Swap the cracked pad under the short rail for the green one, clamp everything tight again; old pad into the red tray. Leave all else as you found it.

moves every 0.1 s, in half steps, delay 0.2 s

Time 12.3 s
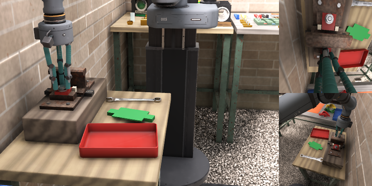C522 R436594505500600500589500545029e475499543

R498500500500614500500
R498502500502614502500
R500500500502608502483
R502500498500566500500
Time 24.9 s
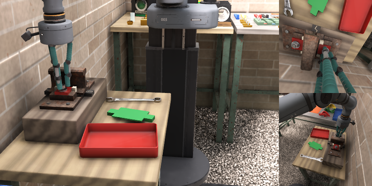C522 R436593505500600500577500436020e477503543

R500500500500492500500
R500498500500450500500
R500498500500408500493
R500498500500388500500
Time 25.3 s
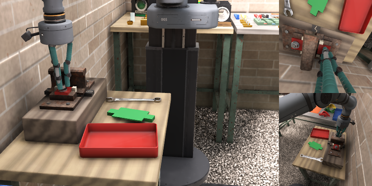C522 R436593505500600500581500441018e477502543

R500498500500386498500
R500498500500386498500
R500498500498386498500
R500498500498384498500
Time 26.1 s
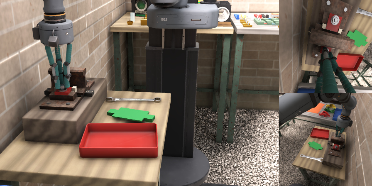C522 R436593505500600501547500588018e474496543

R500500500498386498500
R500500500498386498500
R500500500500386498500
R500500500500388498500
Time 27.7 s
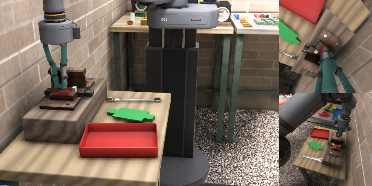C522 R436593505500600500473500404018e468493547

hold
R498500500500550500511
R498500500500598500500
R500500500500614502500
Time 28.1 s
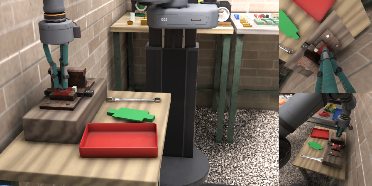C522 R436593505500600500483500401018e467493547

R502500500500614502500
R502500500500614500500
R500500500500614500500
R500500500502614500500
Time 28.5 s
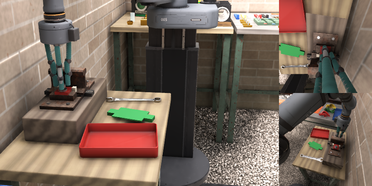C522 R436593505500600500417500444029e469493546

R500500500502614502500
R500500500500616502500
R502500500500614502500
R500500500500614502500
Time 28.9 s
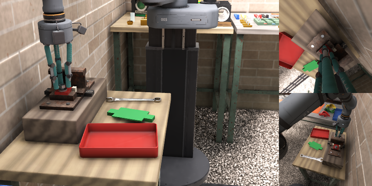C522 R436593505500600501404500527029e470494545

R500500500500614502500
R500500500500614500500
R500500500500616500500
R500500500500616502500
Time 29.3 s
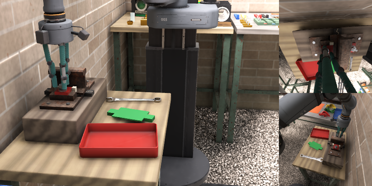C522 R436593505500600500458500591029e472494544

R500500500502614502500
R500500500502614502500
R500500500500614502500
R500500500500614502500
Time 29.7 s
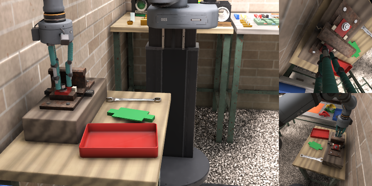C522 R436593505500600500543500590029e473496543

R500500500500616502500
R500500500500614500500
R500500500500614500500e512522500
R500502500502614502500
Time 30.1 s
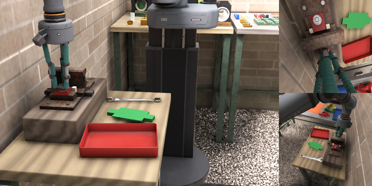C522 R436593505500600500597500525029e475498543

R502500498502606502483
R500500498500566500500
R498500502500522500500
hold
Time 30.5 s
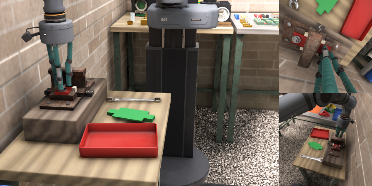C522 R436593505500600500582500443028e478502543

R500500500
hold
R500500500500492500492
R500500500500450500500
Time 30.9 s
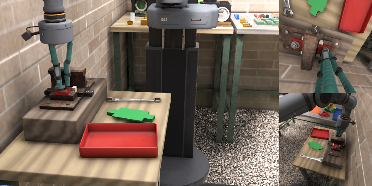C522 R436593505500600500576500435018e478503543

R500500500500406500500
R500500500500386498500
R500500500500384498500
R500500500500384498500
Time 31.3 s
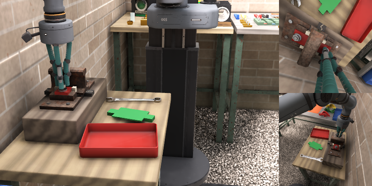C522 R436593505500600500598500478018e477500543

R500500500500384498500
R500500500500382498500
R500500500498384498500
R500500500498382498500
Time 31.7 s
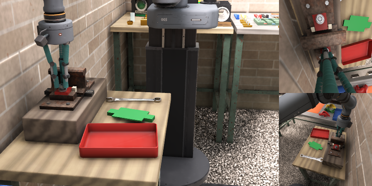C522 R436593505500600501585500553018e475498543

R500500500500382498500
R500500500500382500500
R500500500500382498500
R500500500500382498500
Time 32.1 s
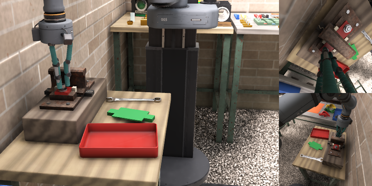C522 R436593505500600500502500600018e473495544

R500500500500384498500
R500500500500384498500
R500500500500384498500
R500500500500382498504
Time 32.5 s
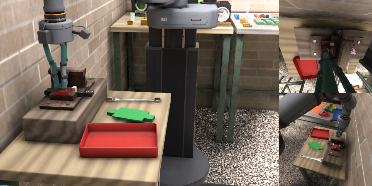C522 R436593505500600500431500572018e471494544

R500500500500382498500
R500500500500384498500
R498500500500384500500
R498500500500382500500
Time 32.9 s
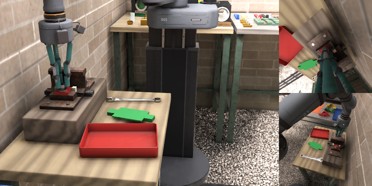C522 R436593505500600500400500492018e470493545

R498500500500382498500
R500500500500382498500
R500500500500392498500
R500496500500432500500
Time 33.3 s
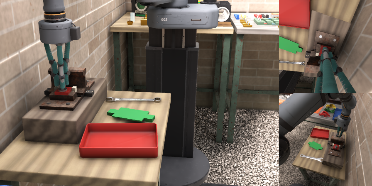C522 R436593505500600501444500417018e468493546

R500494500
R500494500
hold
hold
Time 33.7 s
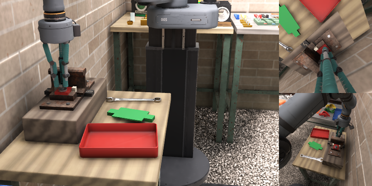C522 R436592505500600500492500400018e468492547

hold
R499490496500508500500
R499480492500520500500
R498486488500538500500
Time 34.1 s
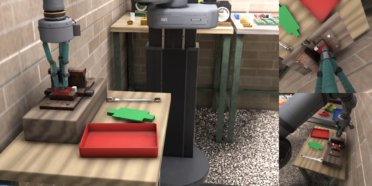C522 R436592505500600501491501400018e468492547

R498498482500554500500
R498504473500568500500
R496506469500578502500
R494508473500578502500
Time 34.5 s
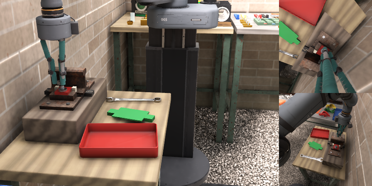C522 R436589501500600500459501409018e468494546

R495510475500572502500
R497514479500558502500
R498520484500544500500
R497532490498530500500
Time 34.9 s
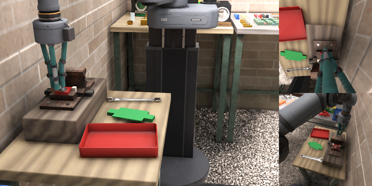C522 R435591496500600501417500444018e468502541

R499544494498518500500
R499540496
R498528498500502502500
R500520500
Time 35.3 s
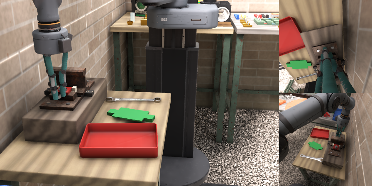C522 R435599494501600501407501462018e468509539

R500516500
hold
R498502500500500500512
hold
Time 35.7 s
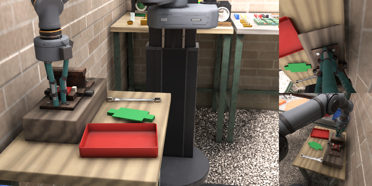C522 R435603493500600500407500463018e468512538

hold
hold
hold
hold
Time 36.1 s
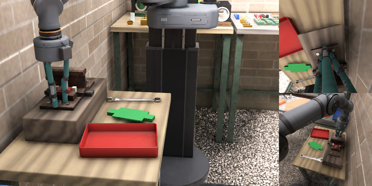C522 R434603493500600501407500463030e468512538

R500482500500500500532
R500464500
R503458508
R504462519
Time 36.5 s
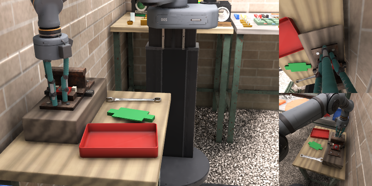C522 R434599493500600500407500463034e468510539

R504478531
R507494537
R506508529
R504514517
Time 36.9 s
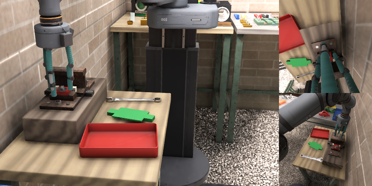C522 R435594499500600500407500463062e469499542

R503520506
R500520500
R500512500
hold
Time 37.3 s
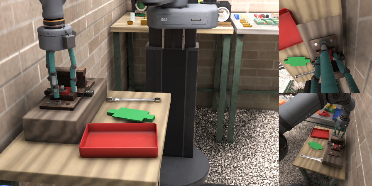C522 R436598502500600500407500463062e469498543

hold
R500500500500500500482
hold
hold
hold
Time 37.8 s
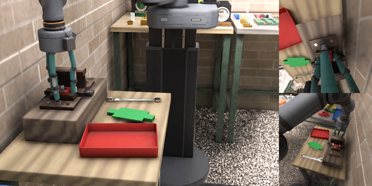C522 R436599502500600501407500463060e469499543

hold
hold
hold
R500500500500500500490
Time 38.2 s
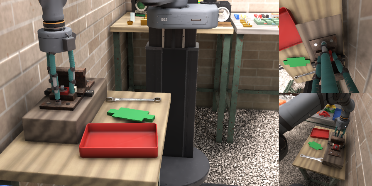C522 R436599502500600501407500463052e469499543

hold
hold
hold
hold
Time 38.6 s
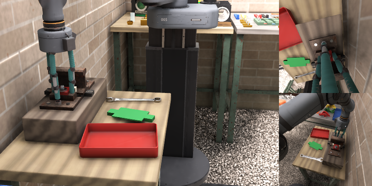C522 R436599502500600501407500463051e469499543

R500482500
R500462498
R499452494
R497448490
R496438481
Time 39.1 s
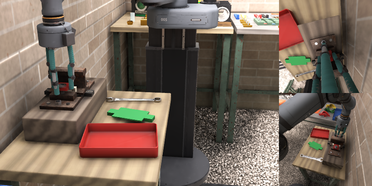C522 R436593501500600501407500463051e469497543

R498430484500502500500
R503438496500514500500
R507450509500526500500
R513468526500542500500
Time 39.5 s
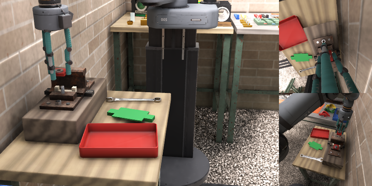C522 R435578498500600500406500467051e471493544

R519486541500558500500
R524494558502576500500
R531496569502592500500
R534498575502604500500
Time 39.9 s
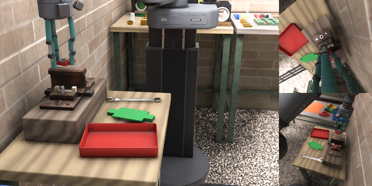C522 R438574505500600500400500501051e474485548

R536500580502608498500
R535504582502610498500
R533510581502612500500e538472531
R531518581502612500500
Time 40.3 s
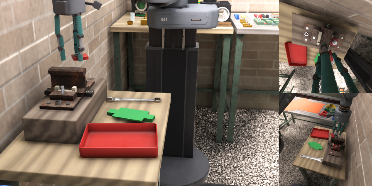C522 R445574521500600499431500572051e481473556

R530524579502610500500
R526528576502610498500
R524532578502612498500
R523532572502604500500
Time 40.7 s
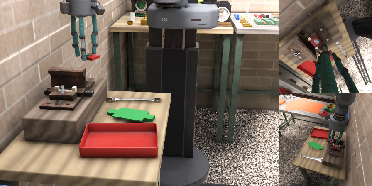C522 R452580541500600500519500598051e489467566

R524530564502594500500
R519528555502580500500
R514530544502564500500
R512540532502548500500
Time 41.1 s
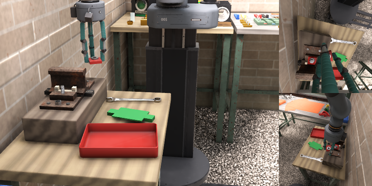C522 R456587556500600500579500562051e490467571

R509550523500536500500
R504556513500520500500
R501556504
R500544500
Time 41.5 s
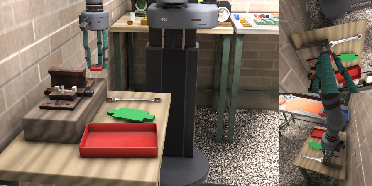C522 R458596561500600500593500538051e487470572

R500528500
R500518500
R500514500
hold
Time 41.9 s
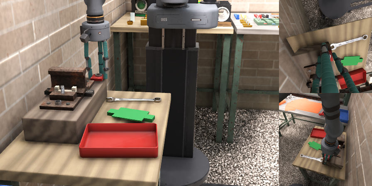C522 R458605561500600501593500537051e481478569

R500502500500500500510
hold
hold
hold
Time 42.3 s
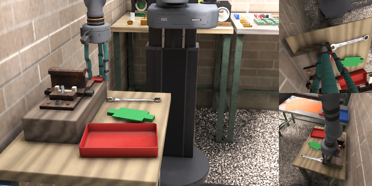C522 R458606561500600500593500537053e480478569

hold
hold
R500480500
R497458495500504500472
R488444482500518500500
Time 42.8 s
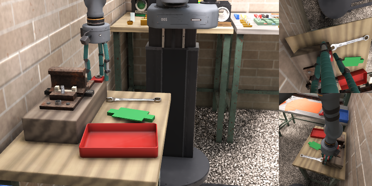C522 R458606561500600501593500537061e480478569

R477440465500536500500
R461442442500556500500
R449444427500572500500
R449450427500574500500
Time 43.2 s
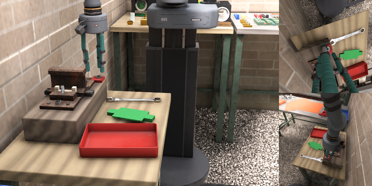C522 R456595557500600500597500524046e486472570

R455454433500568500500
R461462444500556500500
R470472456500542500500
R480484471500528502500
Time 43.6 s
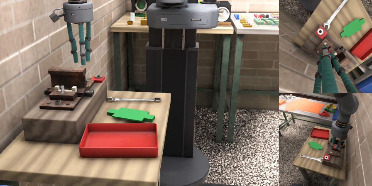C522 R444582540500600501594500466033e485474563

R488492482498516502500
R493504489498510500500
R495514491500506500500
R497512495
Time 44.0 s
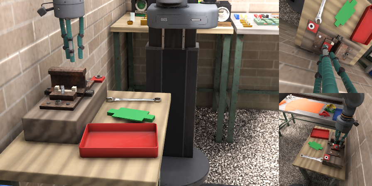C522 R441579534500600501586500449033e483476561

R498504498
hold
hold
hold
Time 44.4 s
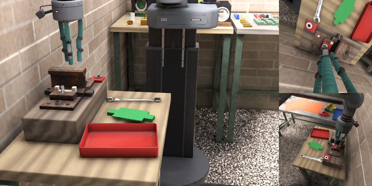C522 R440581533500600501585500447033e482477560

R500500500500502500500
hold
hold
R500504500498512500500
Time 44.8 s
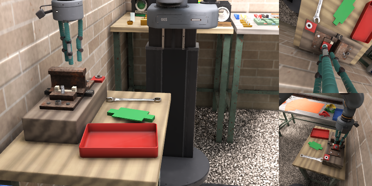C522 R440581533500600501585500447033e482477560

R500512500498524502500
R500532500500518502500
R500548498500506500500
R498546500
